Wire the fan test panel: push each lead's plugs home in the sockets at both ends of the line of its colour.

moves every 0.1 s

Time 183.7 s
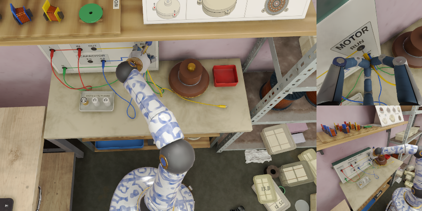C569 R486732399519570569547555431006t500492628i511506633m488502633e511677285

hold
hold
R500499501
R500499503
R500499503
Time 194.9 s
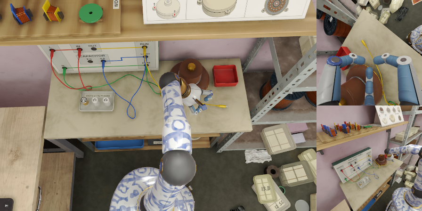C569 R547754356557582503419557487022t500481633i517509633m483510633e512675278

R523519508504517504500
R523520510503514503500
R521521511502510502500
R515517509502505501500
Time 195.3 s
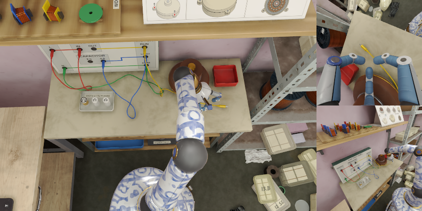C569 R556761359553585495416553505022t500481633i517509633m483510633e521681287

R509512505501502500500
R505506502
hold
hold
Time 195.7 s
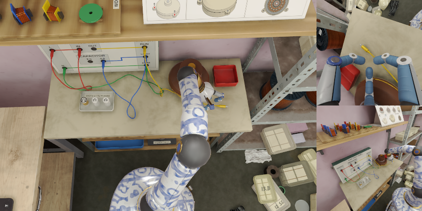C569 R560766361553585494416553509022t500481633i517509633m483510633e523683289

hold
hold
R508501501
R517503501
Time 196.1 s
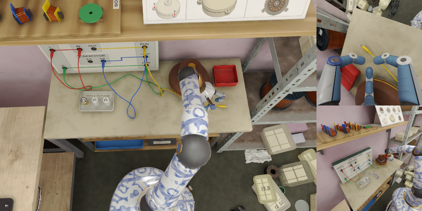C569 R562766361553585494416553509022t500481633i517509633m483510633e523683289

R524511502500500499500e513507503
R524518502e515509505
R521525502501500499500e514511507
R516528501e512511508
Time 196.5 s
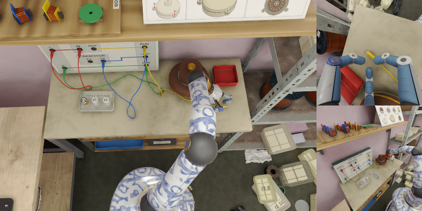C569 R571775361554584494416554509022t500481633i517509633m483510633e529687291

R510525500
R505520500
R502515500
R501510499
